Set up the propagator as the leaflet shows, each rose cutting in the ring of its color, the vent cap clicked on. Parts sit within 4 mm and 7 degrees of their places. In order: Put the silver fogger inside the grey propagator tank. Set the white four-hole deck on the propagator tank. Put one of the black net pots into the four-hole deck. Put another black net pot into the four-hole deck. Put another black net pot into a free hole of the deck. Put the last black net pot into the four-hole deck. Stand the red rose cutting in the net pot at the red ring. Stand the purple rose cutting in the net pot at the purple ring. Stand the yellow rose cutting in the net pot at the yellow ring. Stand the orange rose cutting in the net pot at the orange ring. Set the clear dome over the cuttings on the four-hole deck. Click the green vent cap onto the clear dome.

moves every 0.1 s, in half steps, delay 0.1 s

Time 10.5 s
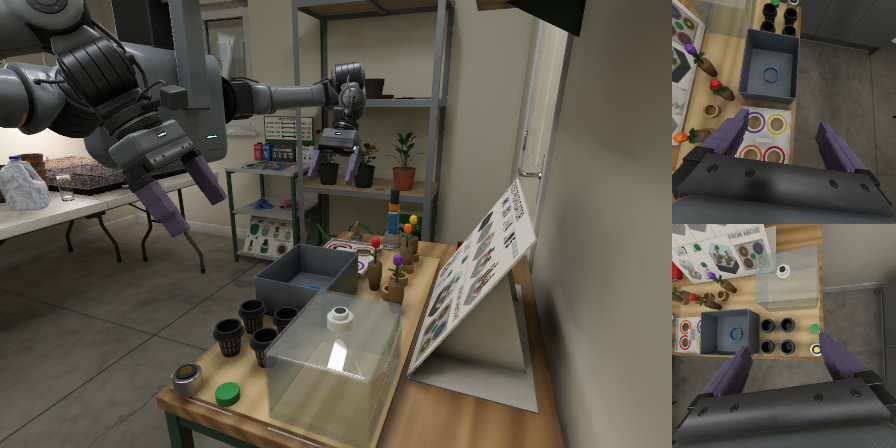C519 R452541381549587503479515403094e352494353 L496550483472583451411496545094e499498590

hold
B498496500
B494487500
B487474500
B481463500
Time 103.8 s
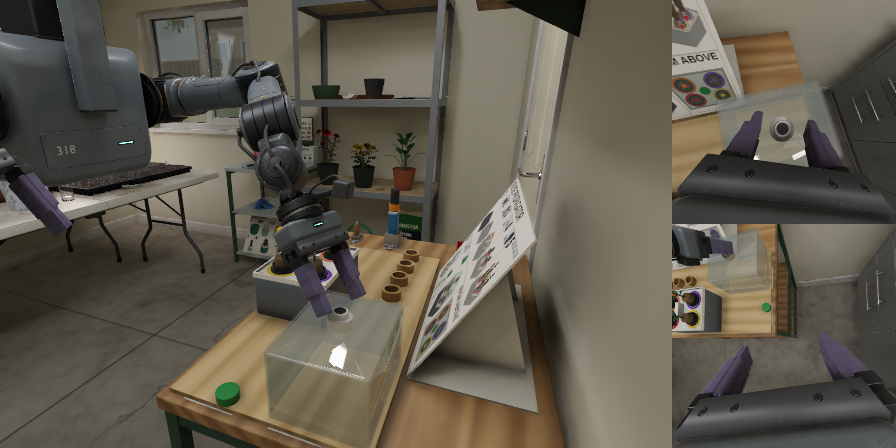C519 R414541347549587503479515403094e314494319 L503573370541581458429500430059e460495469

L500526500
L500512500
hold
hold
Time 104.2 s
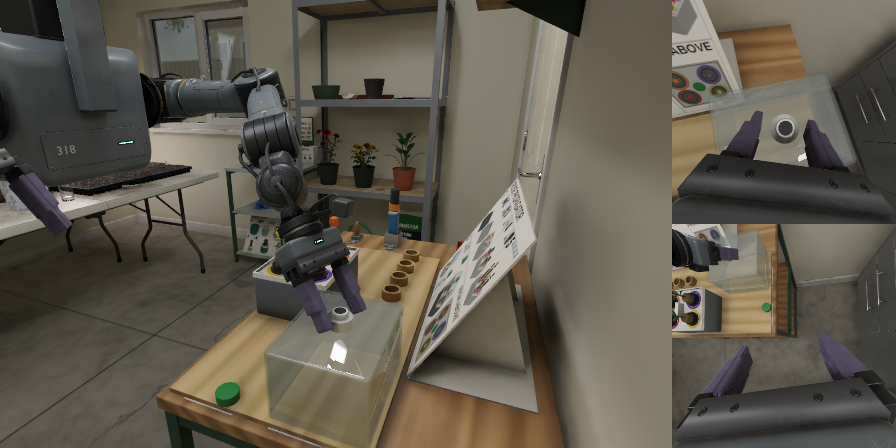C519 R414541347549587503479515403094e314494319 L503578370542581458429501430059e460499468

L500500500500502500469
hold
hold
hold
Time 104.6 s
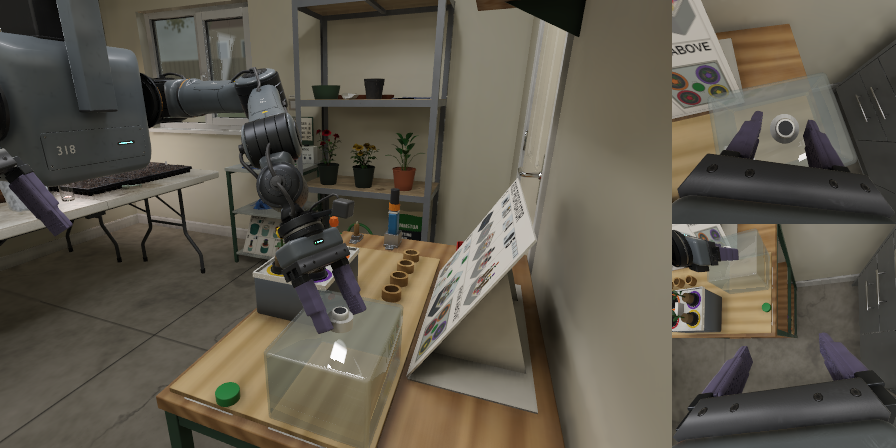C519 R414541347549587503479515403094e314494319 L503578370542581458428501430059e460499468

hold
hold
hold
hold
L500486500
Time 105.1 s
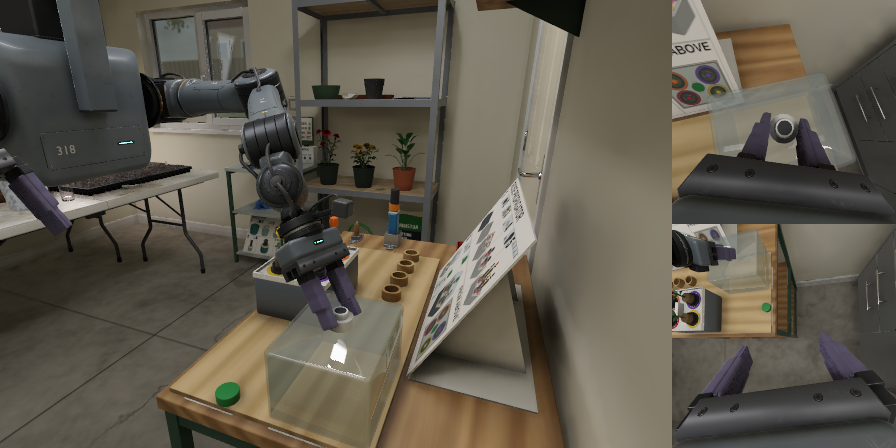C519 R414541347549587503479515403094e314494319 L503578370541581458428501430037e460499468

L500470500
L500442500
L500418500
L501402506
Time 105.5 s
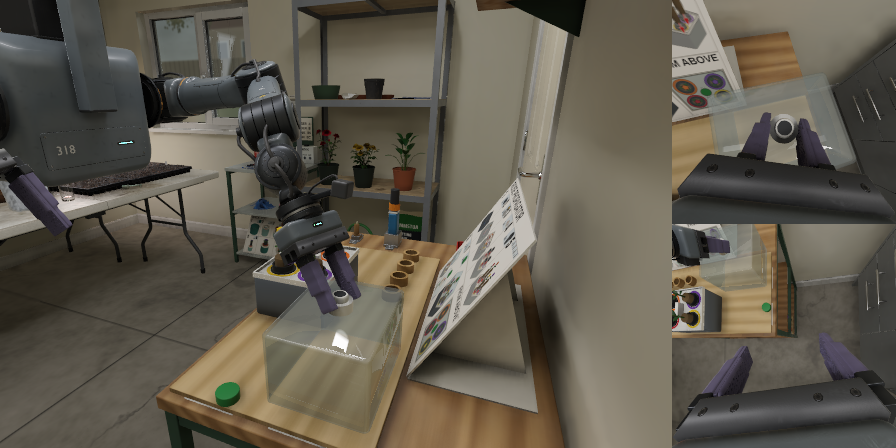C519 R414541347549587503479515403094e314494319 L503569370541581458428501430037e460495469

L499394510e498436518
L496394518e498434524
L492396529e501438532
L489402541e504440546
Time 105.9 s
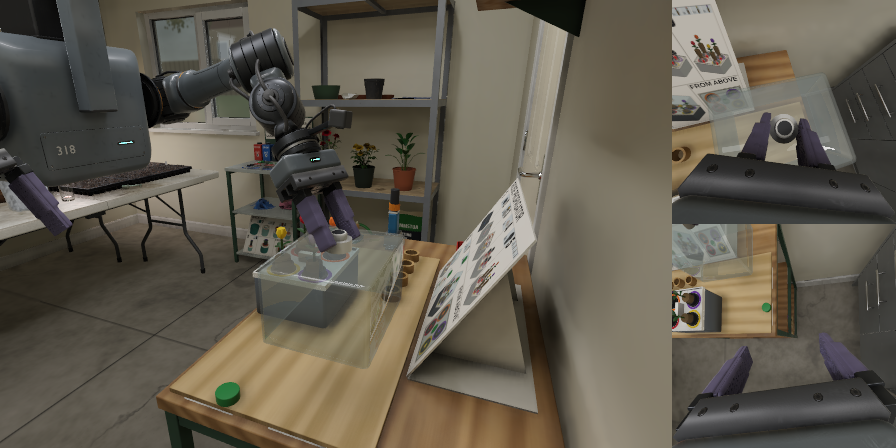C519 R414541347549587503479515403094e314494319 L502546373542581458428501430037e460482473

L488410553e507446558
L486420567e508448572
L483432580e511458583
L480448592e512468591
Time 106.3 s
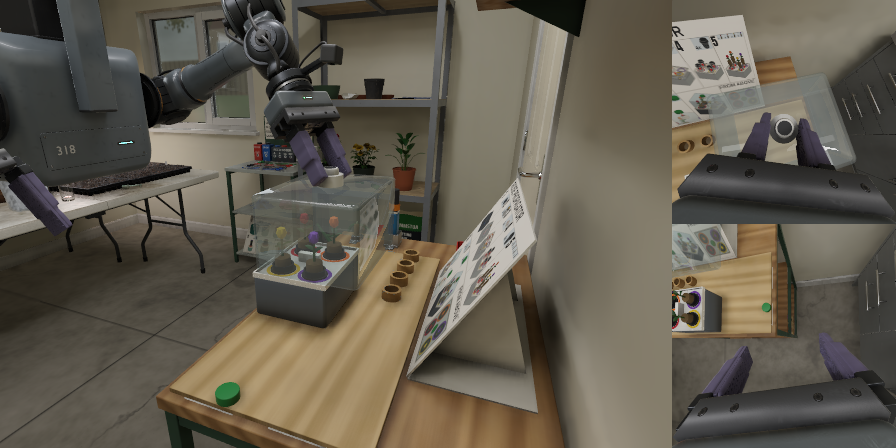C519 R414541347549587503479515403094e314494319 L499527386542580458428501430037e461469486

L478462598
L477478602
L477494604
L477514602
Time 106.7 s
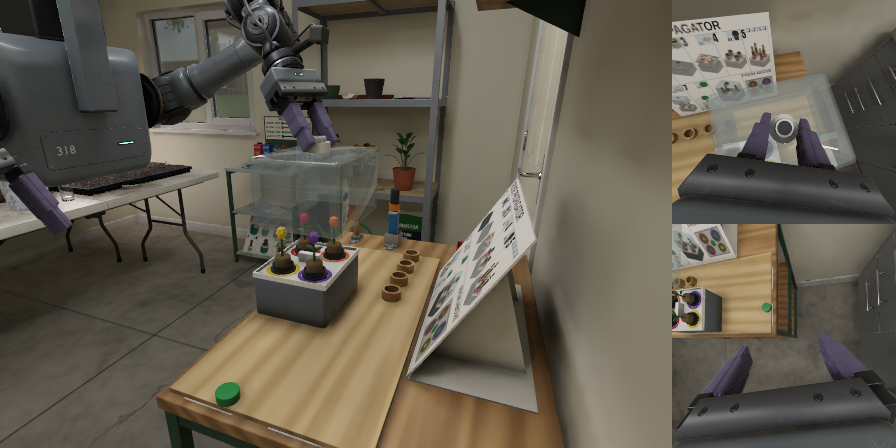C519 R414541347549587503479515403094e314494319 L494519408542580458428501430037e464464507

L477528602
L478540598
L480552590e495530587
L486574567e497534564
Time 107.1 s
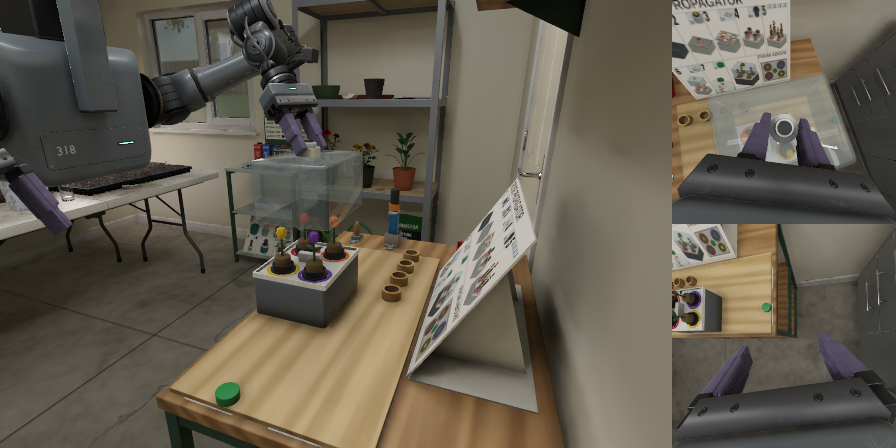C519 R414541347549587503479515403094e314494319 L489526430542580458428501430037e464468529

L491590541
L496594518
L499586506
L500564500
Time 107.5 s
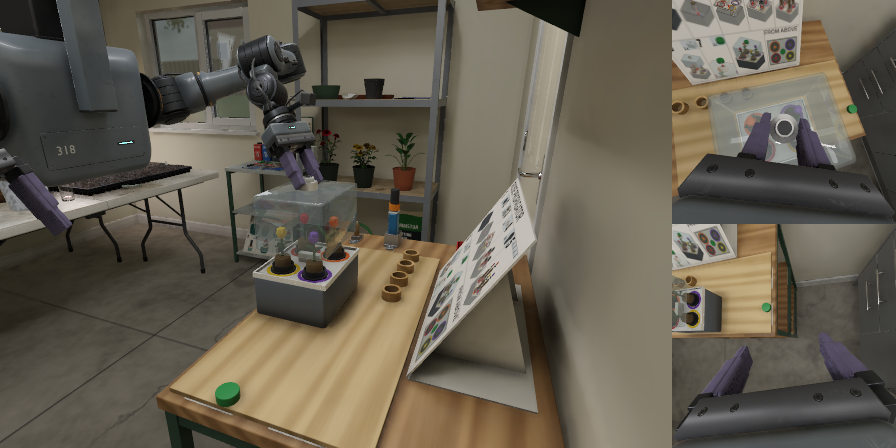C519 R414541347549587503479515403094e314494319 L487545437541581458428501430037e465478539

L500538500
L500516500
hold
hold
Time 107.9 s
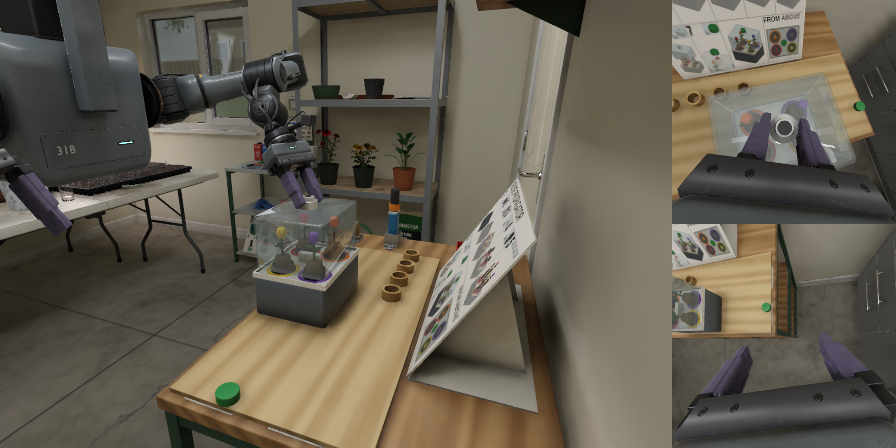C519 R414541347549587503479515403094e314494319 L487552437541581458428501430037e467483539

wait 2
L500506500500498498500
L498514500
L498516500
L500514500
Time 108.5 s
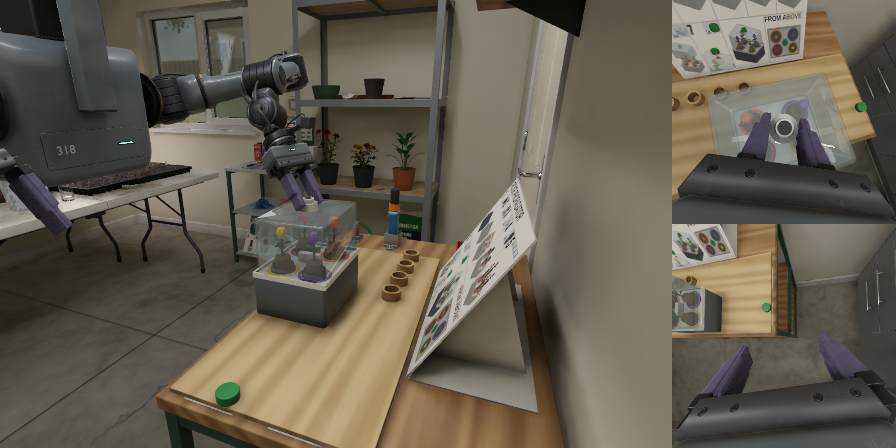C519 R414541347549587503479515403094e314494319 L487554437542580458429501430037e467484538

hold
L500502500
hold
hold
L500502500500500500512
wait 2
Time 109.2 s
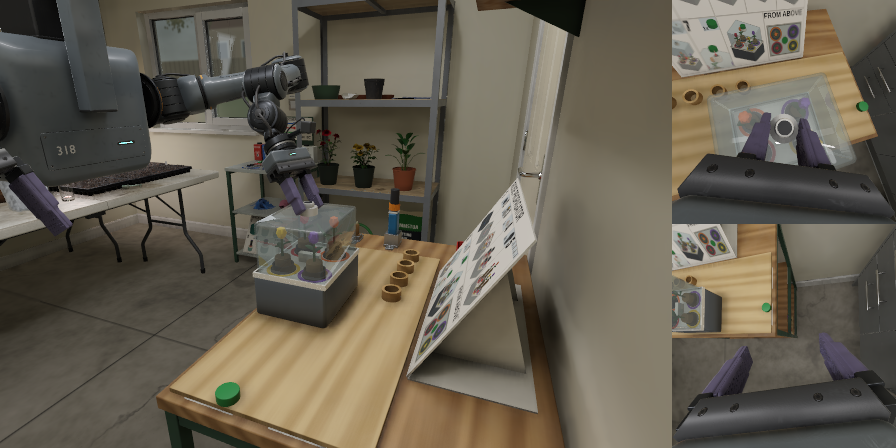C519 R414541347549587503479515403094e314494319 L487556437542580458429501430037e467485538

hold
hold
hold
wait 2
L500488500
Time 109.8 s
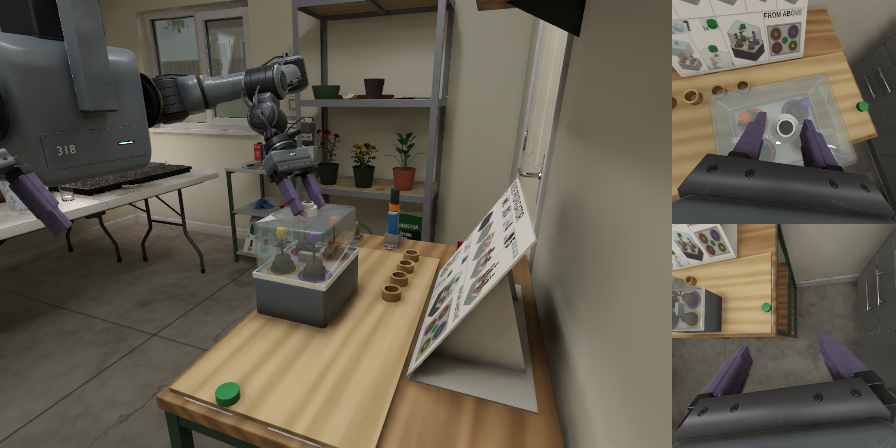C519 R414541347549587503479515403094e314494319 L487556437542580458429501430049e467485538

L498472498
L497448490e493462493
L494432476
L484434453500502500500
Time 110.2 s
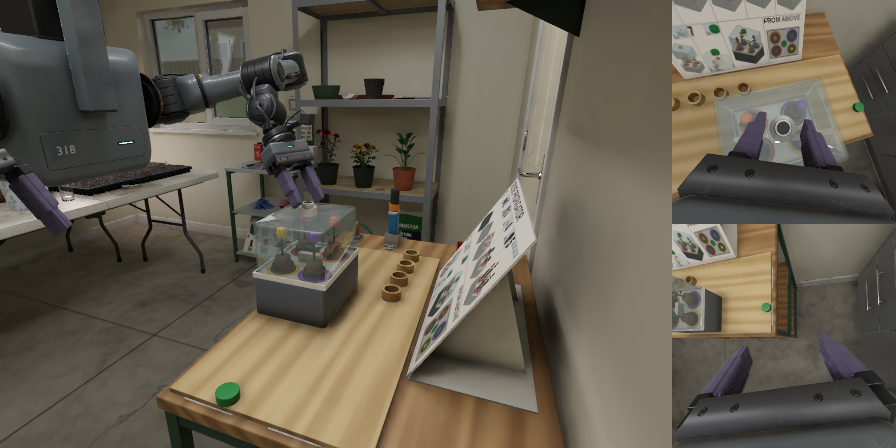C519 R414541347549587503479515403094e314494319 L486550436542580458429501430049e467481537

L474450426500508500500
L468474408500510500500
L465494401500510500500
L463512399500510500500e501492400
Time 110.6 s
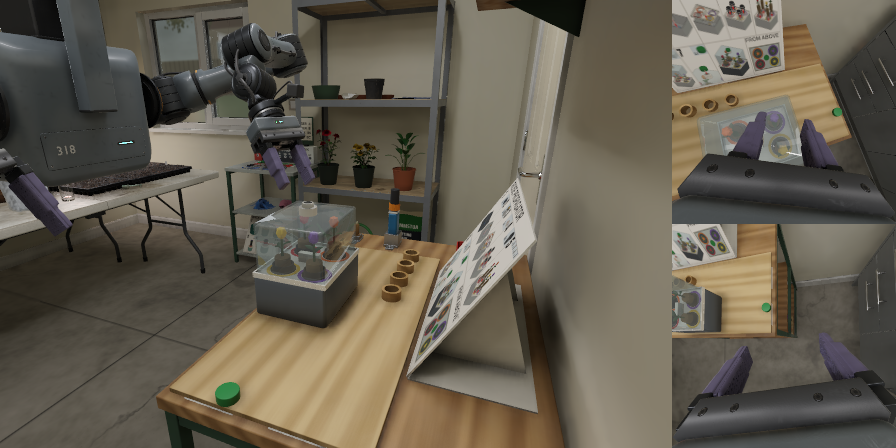C519 R414541347549587503479515403094e314494319 L482539422540580456426501433049e467474523

L466526403500510500506
L468538406500508500500
L468550410500506500500
L471558416500506500500
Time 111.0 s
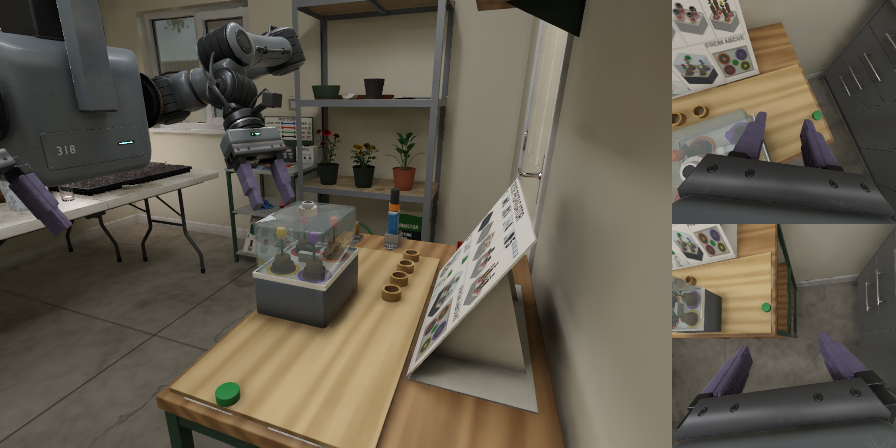C519 R414541347549587503479515403094e314494319 L474544400537581454421501439049e467474501

L473566422500506500500
L474572426500506500500
L474576428500506500500
L476578432498506500500e480548435
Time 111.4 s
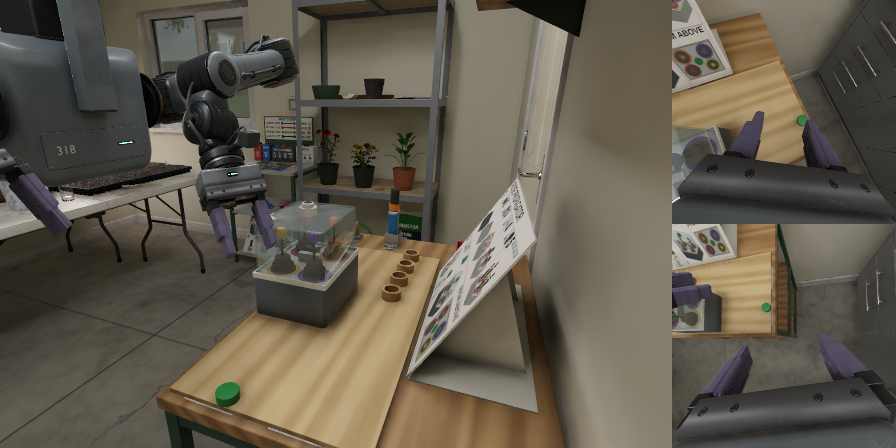C519 R414541347549587503479515403094e314494319 L468556384535581453419501442055e465483483

L478582436498506500500e477548440
L481588443500506500500
L484592453500506500500
L491592471
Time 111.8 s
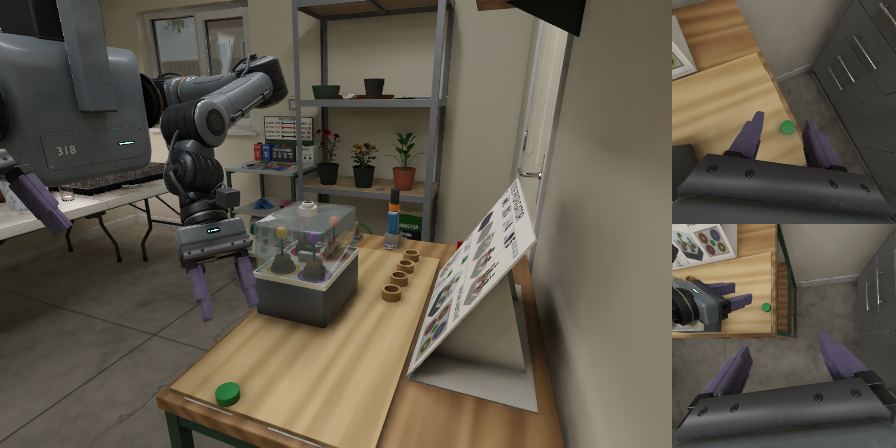C519 R414541347549587503479515403094e314494319 L463576367532582452416501446055e459494468

L497586486
L500564496
L500540500
L502518502
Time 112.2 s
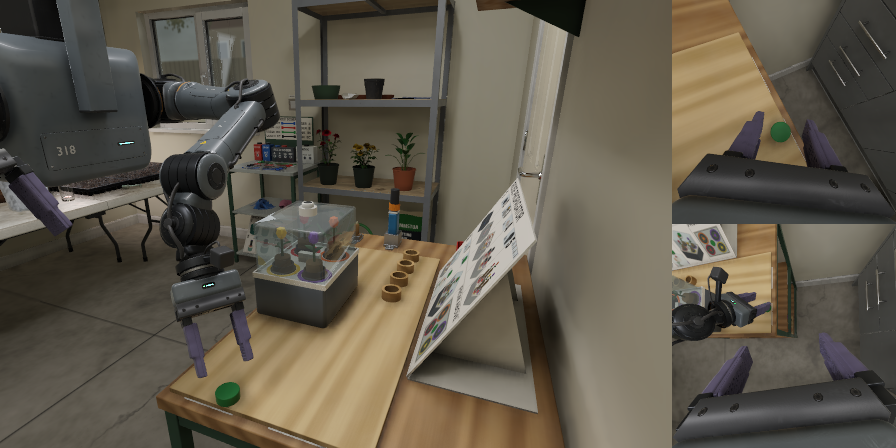C519 R414541347549587503479515403094e314494319 L461594363531581451415501447055e456506463

hold
hold
hold
hold
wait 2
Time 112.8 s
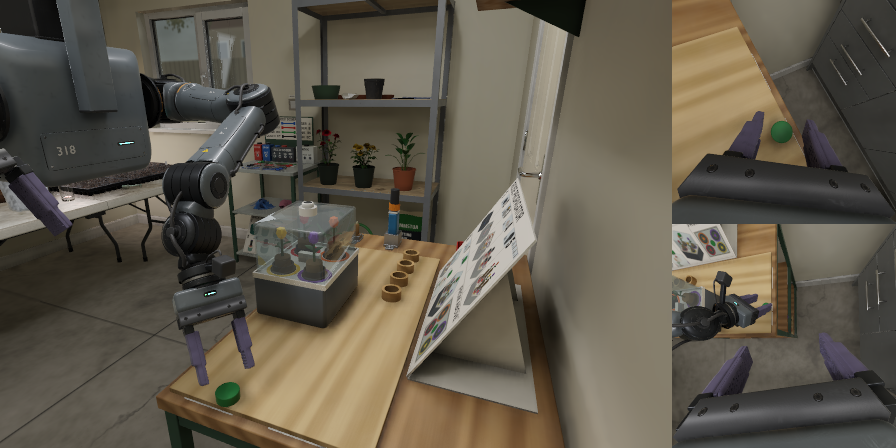C519 R414541347549587503479515403094e314494319 L461596363531581451415501447055e456507463

L500508500
L500518500
L498530500
L498536500
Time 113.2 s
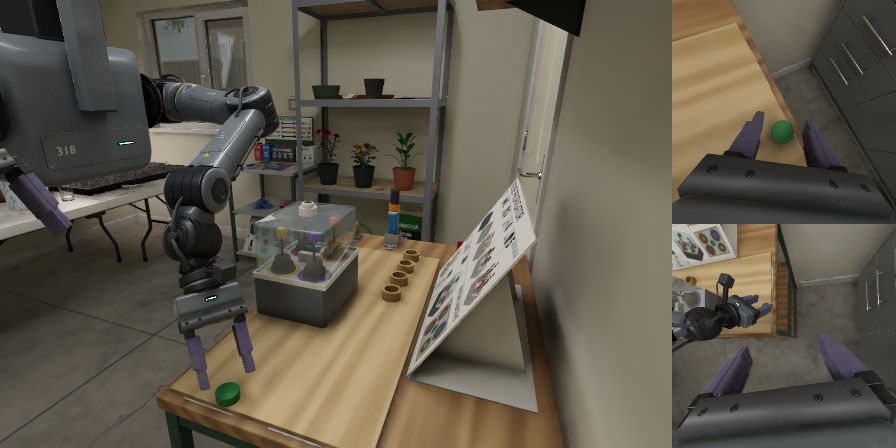C519 R414541347549587503479515403094e314494319 L461599363531581451415501447055e456508463

L498530500498502502500
L500520500
L502510502500500500500
hold
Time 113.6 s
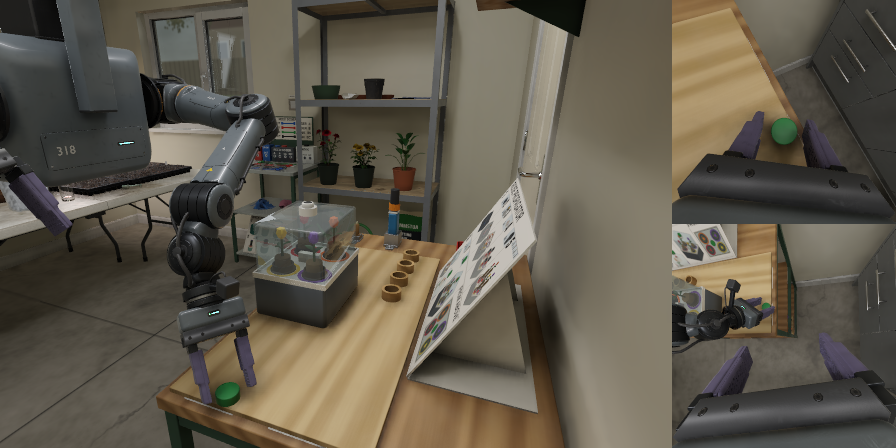C519 R414541347549587503479515403094e314494319 L461605363530581450415500448055e455512463

L498500498
L498500500500500500470
hold
L500500500
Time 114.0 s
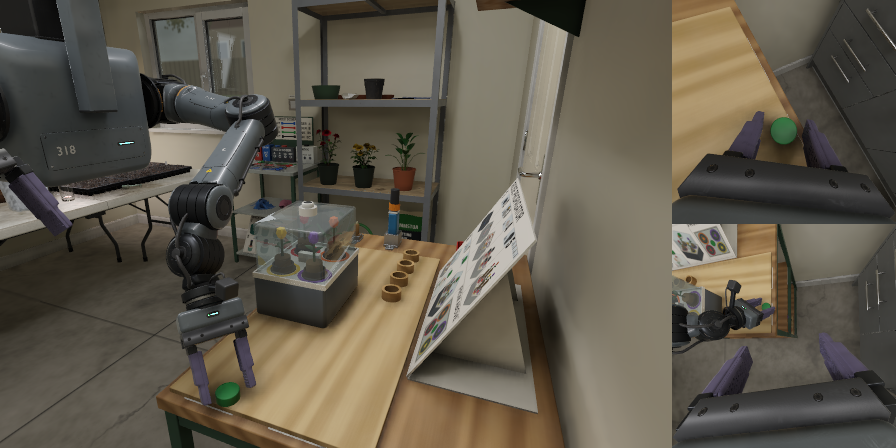C519 R414541347549587503479515403094e314494319 L461605363530581450415500447055e455513462

hold
hold
hold
hold
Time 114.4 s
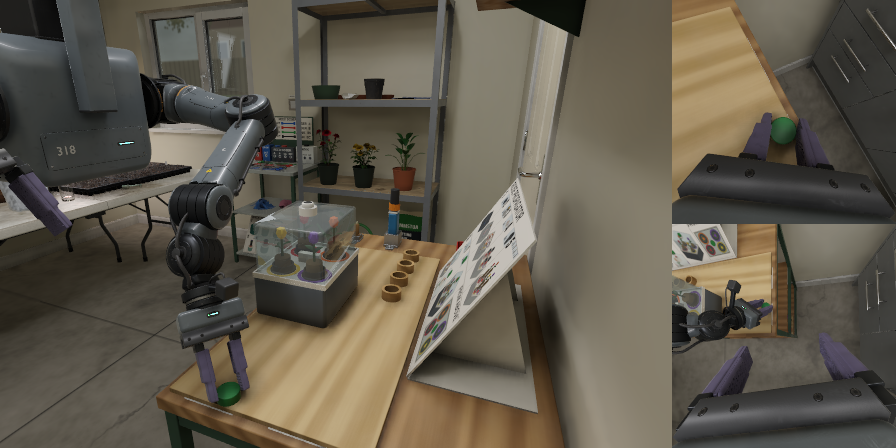C519 R414541347549587503479515403094e314494319 L461605363530581450415500447035e455513462

hold
L500488500
L500470500
L502446504
L505424510
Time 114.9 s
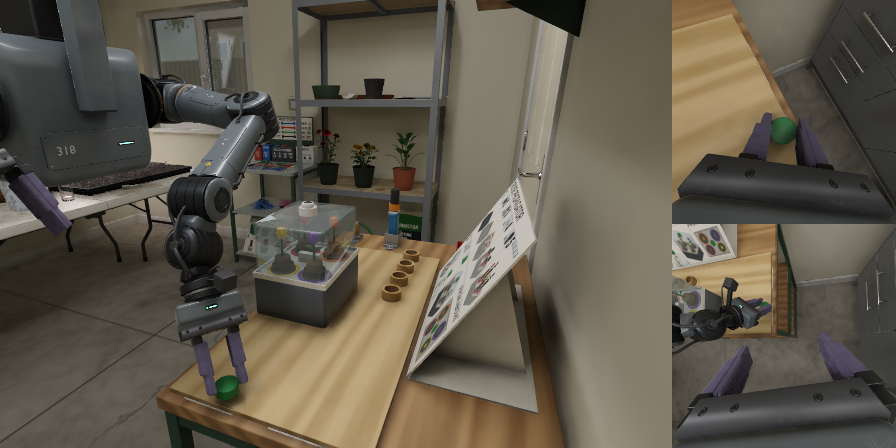C519 R414541347549587503479515403094e314494319 L461600363530581450415500448035e456511463

L508412523e522436524
L509408535500496500500
L512410549500494500500
L515416561502494500500
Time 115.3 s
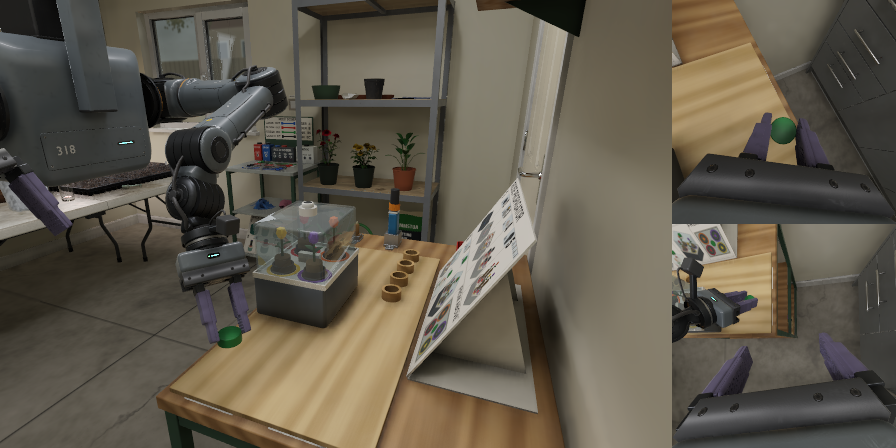C519 R415541347549587503479515403094e314494319 L462581369531581450416500446035e460498469

L520420567502494500500
L520422569500494502500
L518424573500494502500
L521428577502492500500
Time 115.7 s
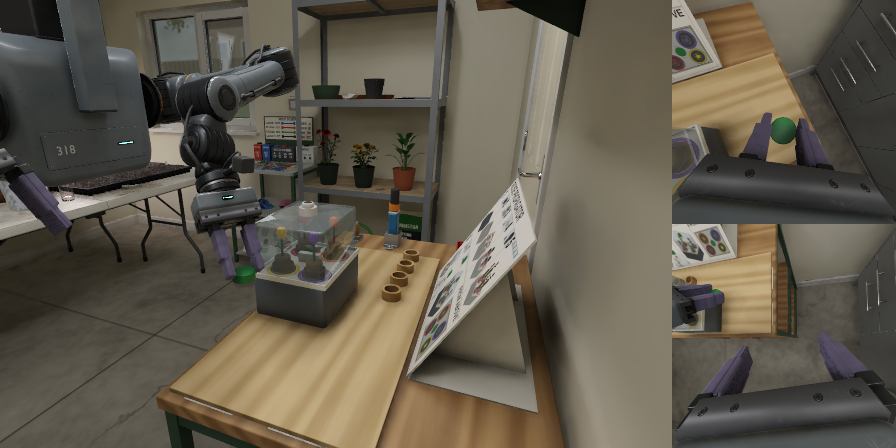C519 R414541347549587503479515403094e314494319 L466563384533581452418499442035e466487483

L521434579502492500500e508452574
L521440583500494500500e507460582
L524450590502492500500e505468588
L526458594502490502500e502476590
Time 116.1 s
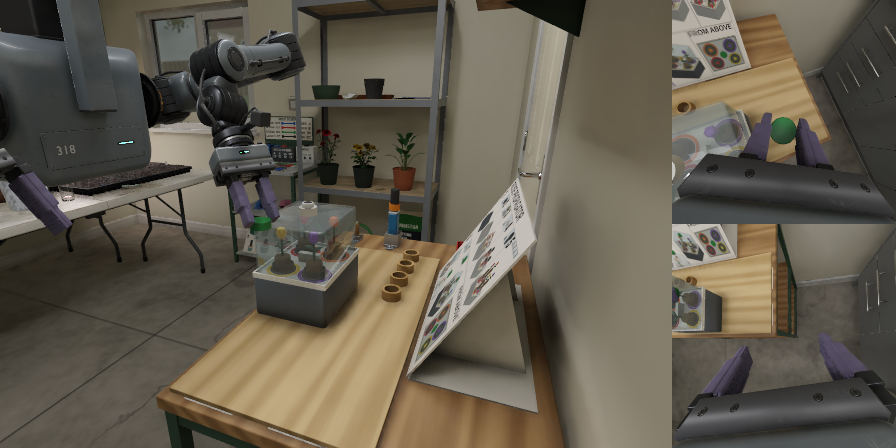C519 R415541347549587503479515403094e314494319 L471548402536581454421500438035e468477500

L526472598500490502500e498486595
L527486602500488500500
L527496604500488500500
L527502600502490500500
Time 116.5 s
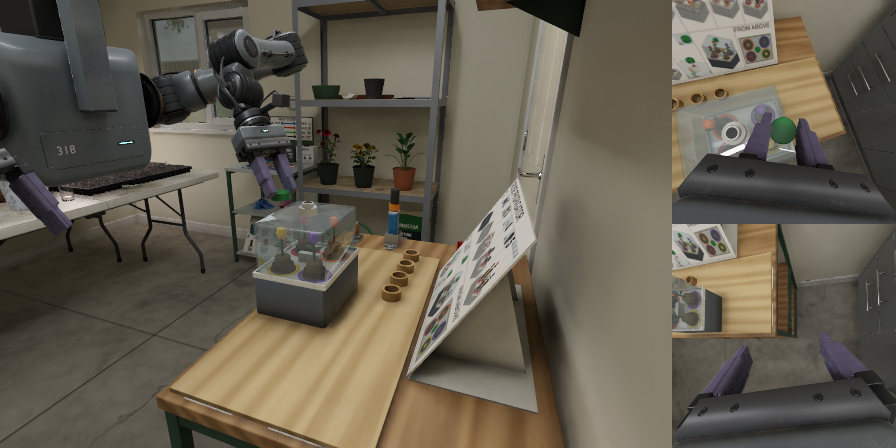C519 R414541347549587503479515403094e314494319 L476543424540581457427499432035e468474521

L524506588502492500500
L520506573500494502500
L512510545500496502500
L504514520
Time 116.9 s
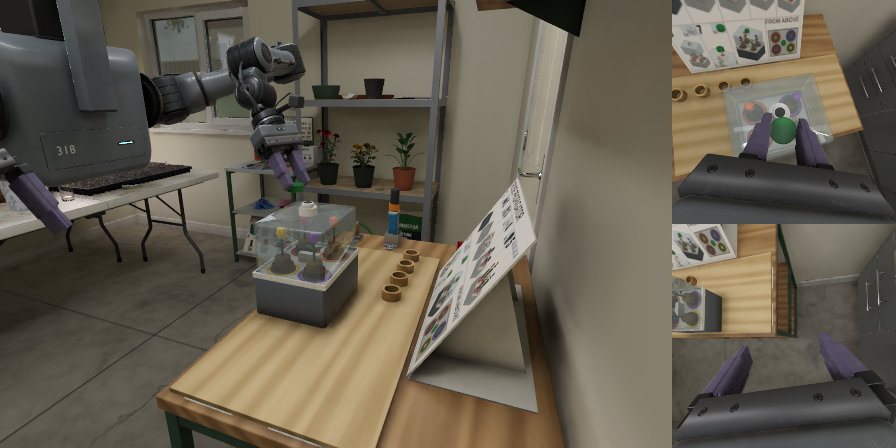C519 R414541347549587503479515403094e314494319 L481544441541581459430499428035e465478540

L502512504
hold
L500500500
hold
hold
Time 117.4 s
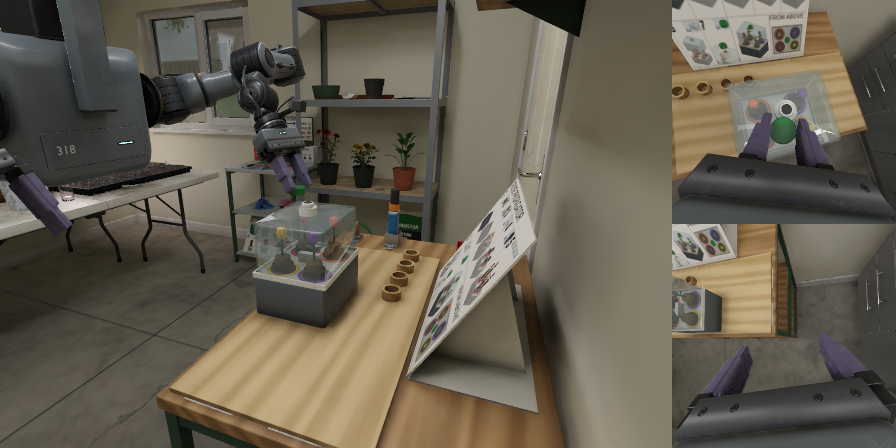C519 R414541347549587503479515403094e314494319 L481546443542581460431499428035e464479543

hold
L509502489e501492490
L518504480
L526506472500500498500
L527508468
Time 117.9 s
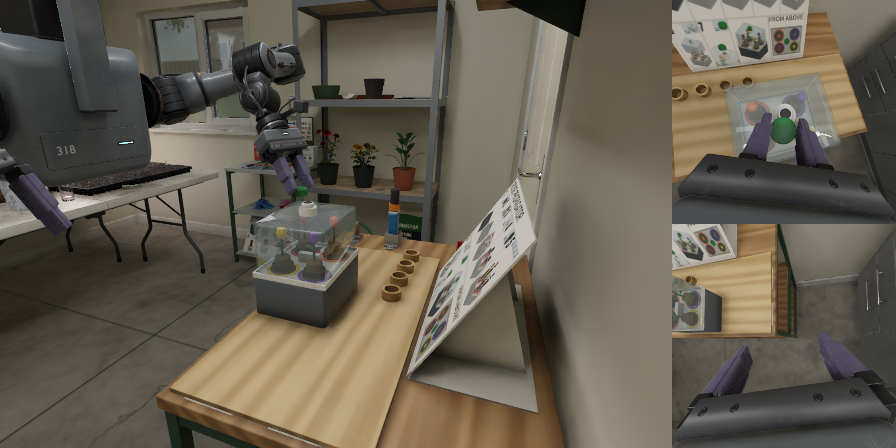C519 R414541347549587503479515403094e314494319 L483546441542582460431499428035e465478541

L518514478
L505518494
L500522500
L500522500
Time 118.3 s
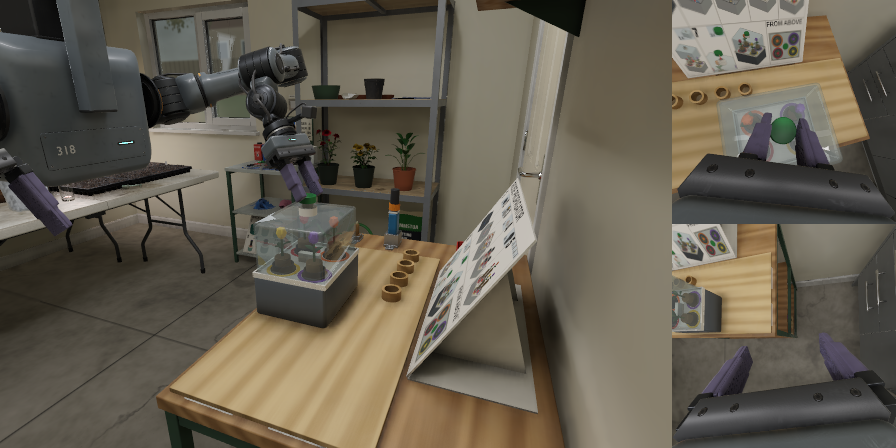C519 R414541347549587503479515403094e314494319 L487549436542581460431500428035e467480536

L500520500
L498522502
hold
L498520500
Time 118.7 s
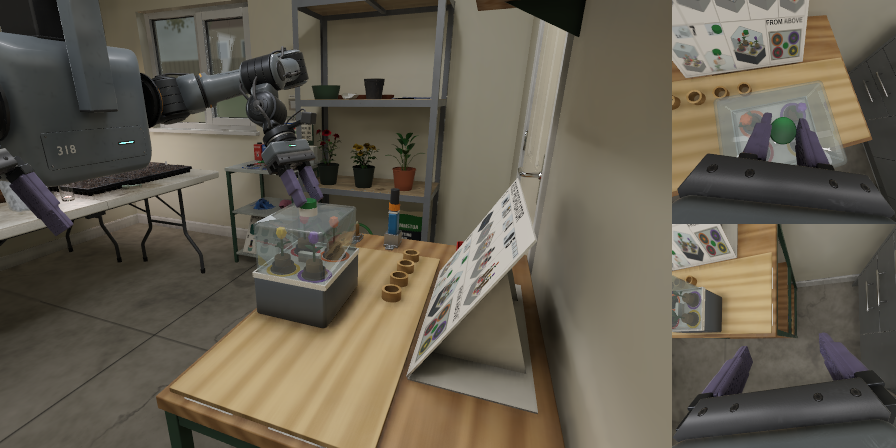C519 R415541347549587503479515403094e314494319 L487551436543580459431500428035e467482537

hold
hold
L498512500
L498502500500500500500
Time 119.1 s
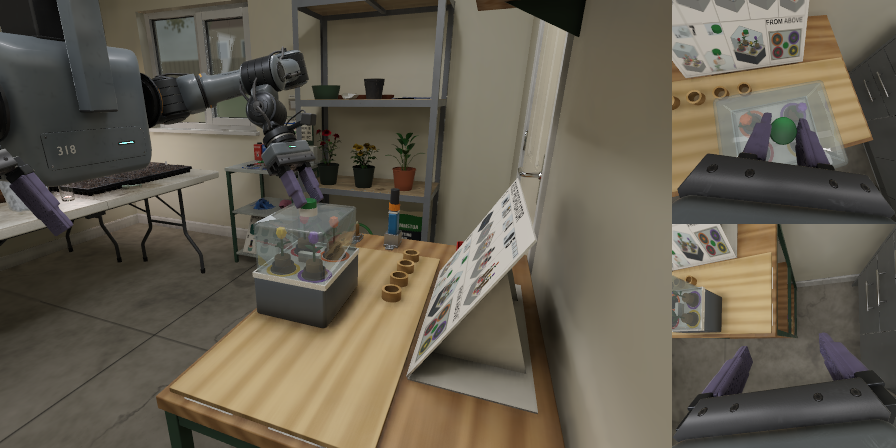C519 R415541347549587503479515403094e314494319 L487552436543580459431500428035e467482537

L500494500
L500488500
L502488500500500498500
hold
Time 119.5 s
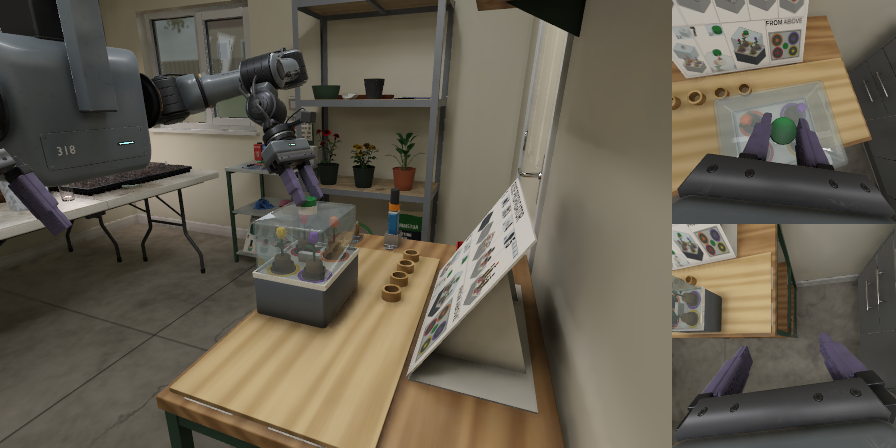C519 R414541347549587503479515403094e314494319 L487550436543580459431500428035e467482537

hold
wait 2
L500504500
L500506500500500500512
L500506500
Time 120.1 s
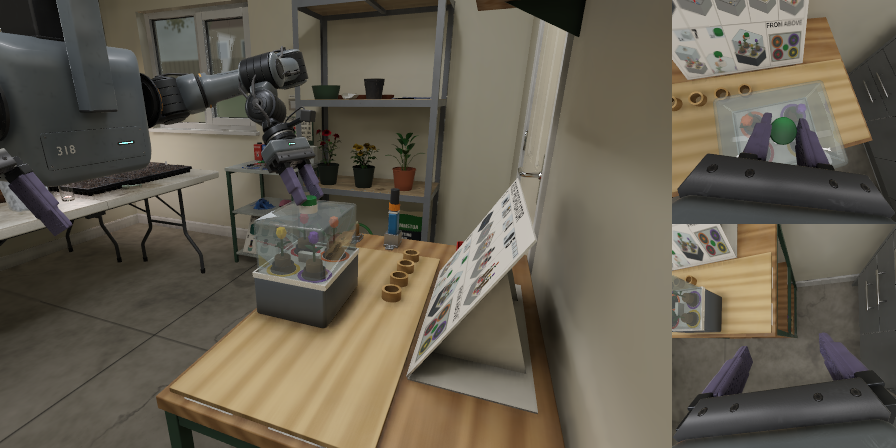C519 R414541347549587503479515403094e314494319 L487550436544580459431501428035e467482537

hold
hold
hold
hold
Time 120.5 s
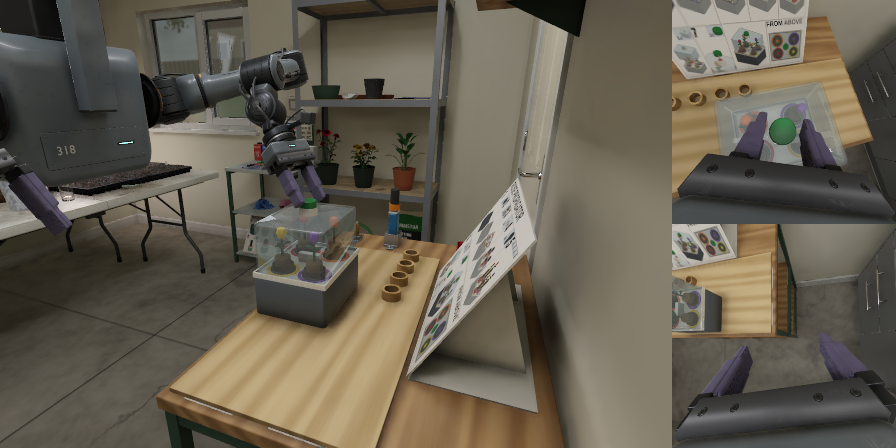C519 R414541347549587503479515403094e314494319 L487551436544580459431501428047e467482537

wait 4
L500490500
L498476500500500500540
L491458507500500500540
L481444518500500500540e484464519
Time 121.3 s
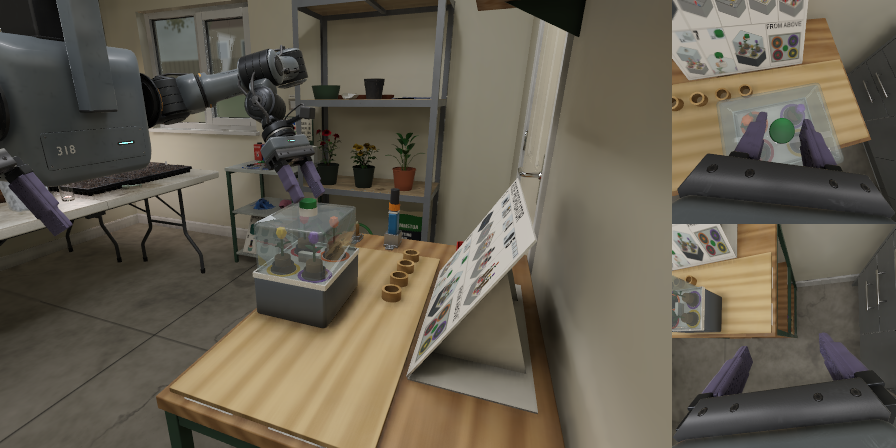C519 R414541347549587503479515403094e314494319 L487548437544580459431501428047e467481537

L467442535500500500540
L454444544500500500540
L452450546500498502540
L457456540500500502540
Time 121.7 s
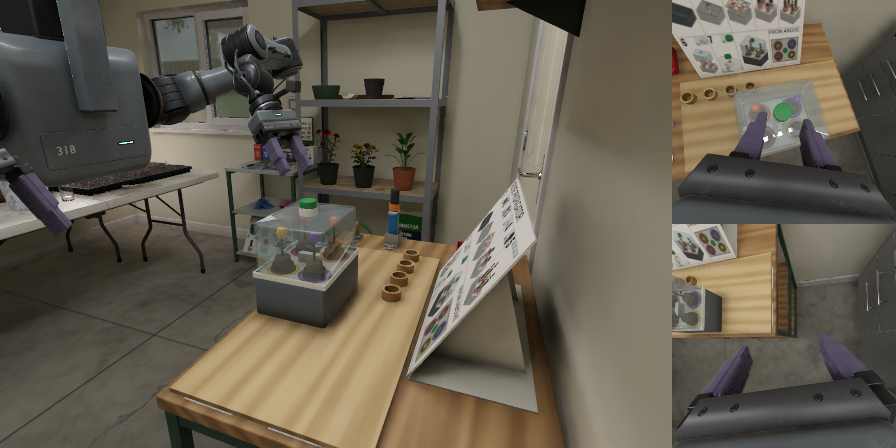C519 R414541347549587503479515403094e314494319 L479535445544580458431500428047e462474544

L470470529500500500540e478478526
L481482518e483478515
L491492509e491488507
hold
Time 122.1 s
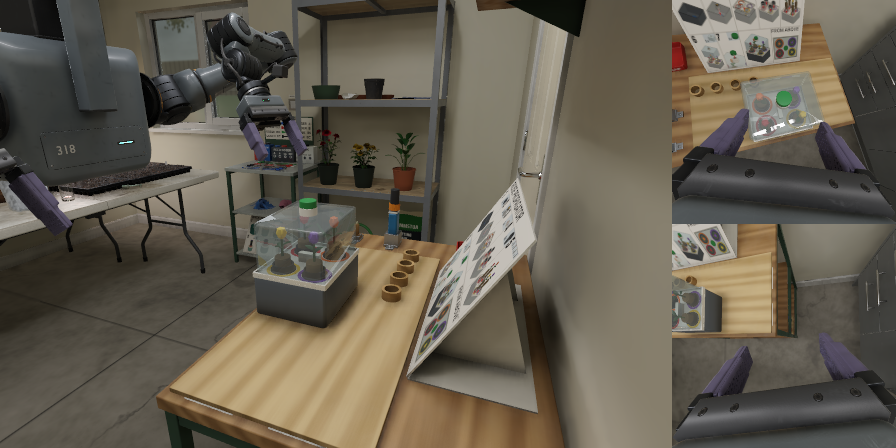C519 R414541347549587503479515403094e314494319 L473529450544580458431500428093e457469550

hold
hold
hold
hold
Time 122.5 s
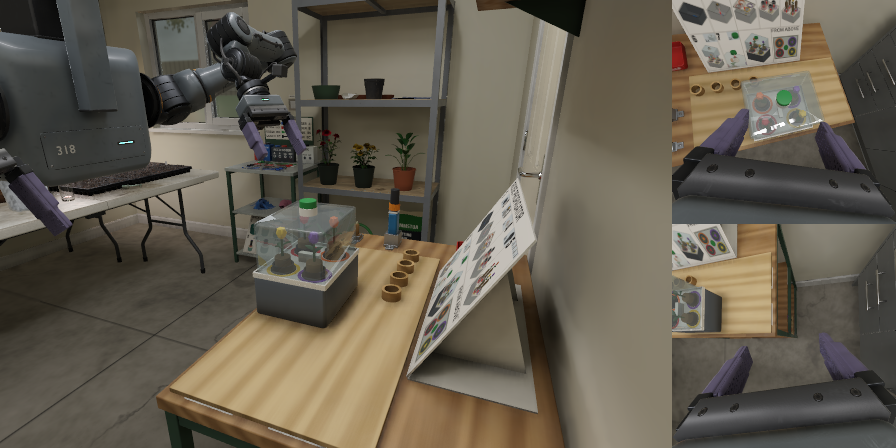C519 R414541347549587503479515403094e314494319 L473529450544580459431500428093e457469550

hold
hold
hold
hold
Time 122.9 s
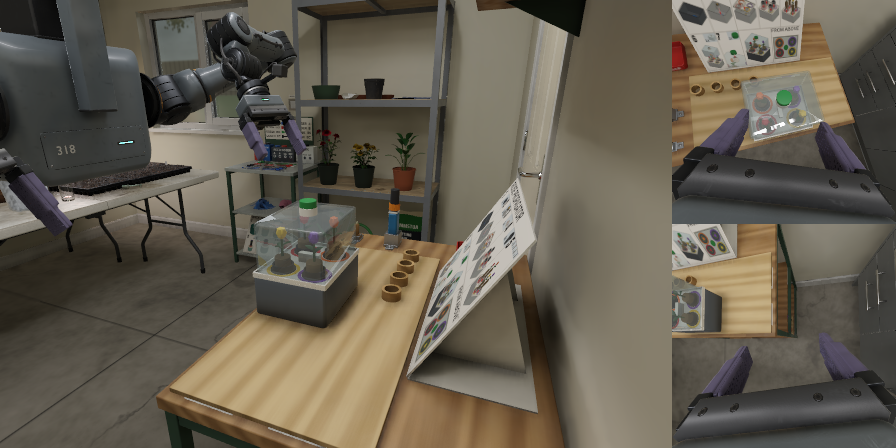C519 R414541347549587503479515403094e314494319 L473529450544580459431500428093e457469550

done
